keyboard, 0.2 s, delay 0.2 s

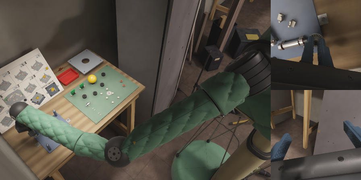R 548 1290 892, -97 14 17, 11 -34 93, 110. L -495 1061 552, 0 100 0, -94 0 -34, 10. Base. Camera 1983, 2 78 63, 100 -3 0

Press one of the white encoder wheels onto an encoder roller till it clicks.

L> d27 r8 w32 q13 x10
